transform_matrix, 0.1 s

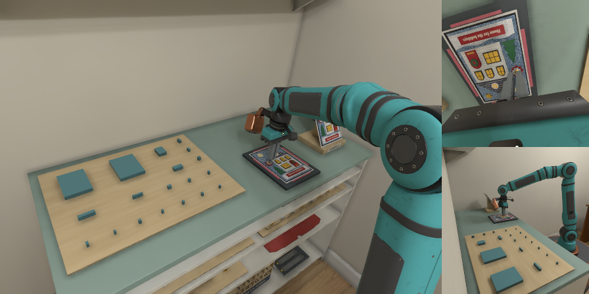R 489 -481 837, 0 0 -100, 38 92 0, 6. Camera 247 365 1417, 40 -73 -55, -85 -52 8
matrix: -0.924 0.383 -0.001 0.489 0.383 0.924 -0.001 -0.481 0.000 -0.001 -1.000 0.837; gripper: 0.006

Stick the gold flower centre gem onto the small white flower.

matrix: -0.924 0.383 -0.003 0.456 0.383 0.924 0.001 -0.491 0.003 -0.001 -1.000 0.878; gripper: 0.046
